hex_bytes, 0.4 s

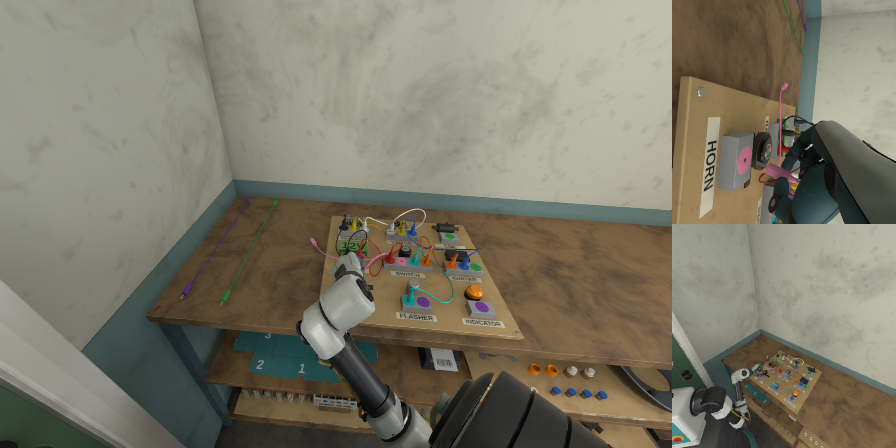R 81 496 433, 59 67 45, -58 -3 81, 1, tips 19 34 106, 19 56 108, 7 45 62, -10 43 56, -22 42 51. Base. Head -41 34. Camera 561, 2 60 80, 100 -4 0

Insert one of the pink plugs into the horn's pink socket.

8407FA8567F27F2810FFF800800800800800800800800800800800800800800800800800800800800
